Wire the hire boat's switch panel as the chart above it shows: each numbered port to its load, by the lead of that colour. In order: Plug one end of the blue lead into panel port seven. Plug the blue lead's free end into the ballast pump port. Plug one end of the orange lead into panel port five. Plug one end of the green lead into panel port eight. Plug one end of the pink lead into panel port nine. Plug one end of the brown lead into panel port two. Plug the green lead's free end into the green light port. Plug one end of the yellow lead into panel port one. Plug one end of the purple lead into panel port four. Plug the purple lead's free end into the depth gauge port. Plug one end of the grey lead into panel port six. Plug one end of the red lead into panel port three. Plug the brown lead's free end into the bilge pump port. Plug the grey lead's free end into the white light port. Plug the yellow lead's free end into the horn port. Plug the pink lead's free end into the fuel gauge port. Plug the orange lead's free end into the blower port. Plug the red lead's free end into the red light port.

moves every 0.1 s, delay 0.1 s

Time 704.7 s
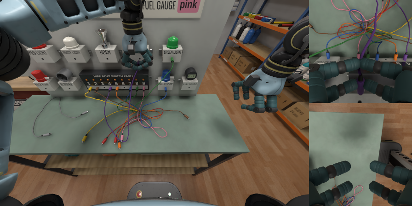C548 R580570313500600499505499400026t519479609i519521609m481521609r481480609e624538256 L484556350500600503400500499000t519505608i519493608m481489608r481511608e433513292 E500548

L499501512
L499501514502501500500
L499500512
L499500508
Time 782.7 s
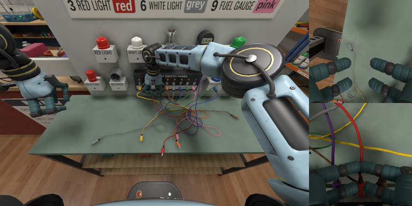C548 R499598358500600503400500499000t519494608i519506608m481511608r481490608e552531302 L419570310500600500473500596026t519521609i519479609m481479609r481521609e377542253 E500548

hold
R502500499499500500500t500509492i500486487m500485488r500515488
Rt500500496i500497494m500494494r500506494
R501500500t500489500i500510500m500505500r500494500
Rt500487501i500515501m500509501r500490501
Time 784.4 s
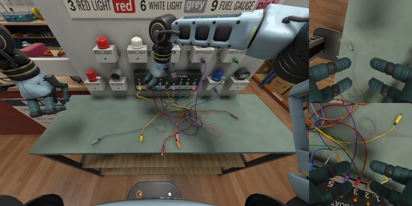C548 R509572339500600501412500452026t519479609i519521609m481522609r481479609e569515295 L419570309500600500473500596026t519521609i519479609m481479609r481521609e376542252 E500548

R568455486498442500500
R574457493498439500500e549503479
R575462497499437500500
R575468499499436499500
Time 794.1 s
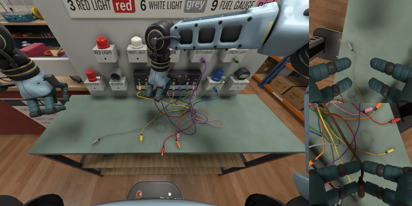C548 R506576330501600500452500412000t519493608i519509609m481512608r481489608e569511292 L419570309500600500473500596026t519521609i519479609m481479609r481521609e376542252 E500548

hold
hold
R500500499501501501500
hold
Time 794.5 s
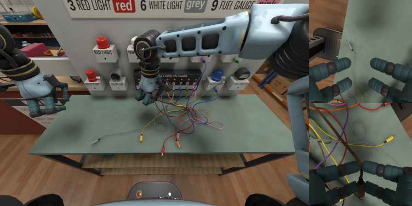C548 R497581330500600500437500422000t519493608i519509609m481512608r481489608e564512293 L419570309500600500473500596026t519521609i519479609m481479609r481521609e376542252 E500548

hold
R501499499500500501500
hold
hold
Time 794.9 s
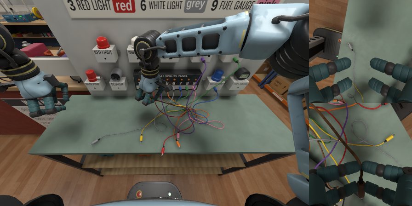C548 R497581330499600501437500423000t519493608i519509609m481512608r481489608e564512293 L419570309500600500473500596026t519521609i519479609m481479609r481521609e376542252 E500548

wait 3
R501500498
R502500498
hold
hold
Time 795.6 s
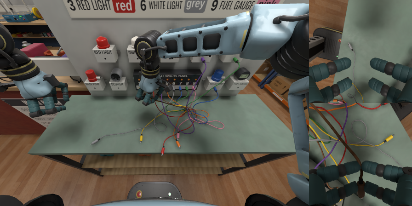C548 R497581330499600501437500423000t519493608i519509609m481512608r481489608e564512293 L419570309500600500473500596026t519521609i519479609m481479609r481521609e376542252 E500548

hold
hold
B500501500
B500502500
B500504500
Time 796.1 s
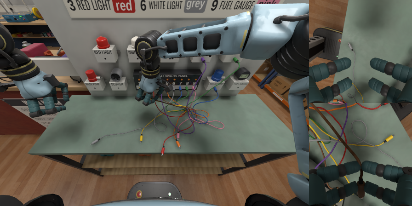C548 R497581330498600501437500423000t519493608i519509609m481512608r481489608e564512293 L419570309500600500473500596026t519521609i519479609m481479609r481521609e376542252 E500548

B500505500
B500507500
B500508500
B500509500
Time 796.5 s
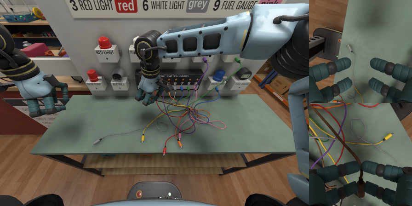C548 R497581330499600501437500423000t519493608i519509609m481512608r481489608e564512293 L419570309500600500473500596026t519521609i519479609m481479609r481521609e377542252 E500548

B499510500
B499510500
B500510500
B500511500
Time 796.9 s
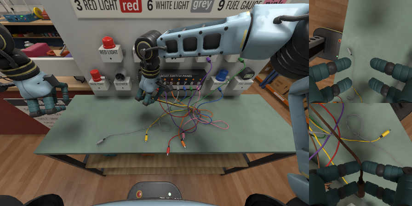C548 R497581330499600501437500423000t519493608i519509609m481512608r481489608e565512293 L419570309500600500473500596026t519521609i519479609m481479609r481521609e377542252 E500548

B500511500
B500510500
B500509500
B500508500
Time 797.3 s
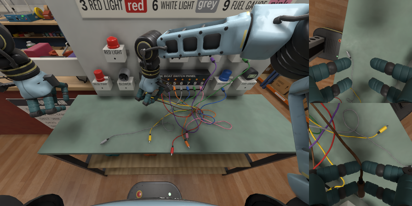C548 R497581330499600501437500423000t519493608i519509609m481512608r481489608e564512293 L419570309500600500473500596026t519521609i519479609m481479609r481521609e377542252 E500548

B500507500
B500505500
B499504500
hold
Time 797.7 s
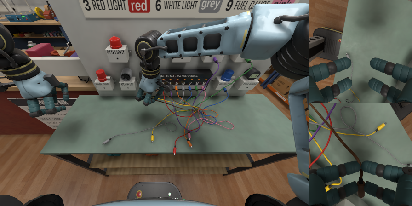C548 R497581330499600501437500423000t519493608i519509609m481512608r481489608e565512293 L419570309500600500473500596026t519521609i519479609m481479609r481521609e377542252 E500548

B500501500
B500501500
B500503500
B500504500
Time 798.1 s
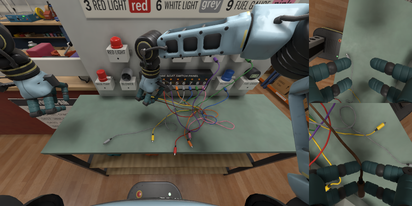C548 R497581330498600501437500423000t519493608i519509609m481512608r481489608e564512293 L419569309500600500473500596026t519521609i519479609m481479609r481521609e376542253 E500548

B500506500
B500507500
B500508500
B500509500
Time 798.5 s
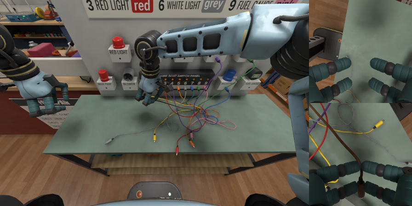C548 R497581330499600501437500423000t519493608i519509609m481512608r481489608e565512293 L419570309500600500473500596026t519521609i519479609m481479609r481521609e377542252 E500548

B500510500
B500511500
B499511500
B499511500
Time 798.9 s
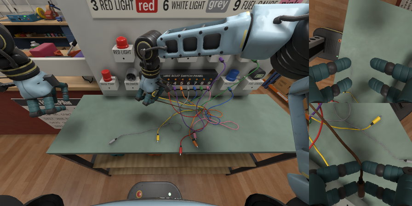C548 R497581330498600501437500423000t519493608i519509609m481512608r481489608e565512293 L419570309500600500473500596026t519521609i519479609m481479609r481521609e377542252 E500548

B500510500
B500509500
B500508500
B500508500
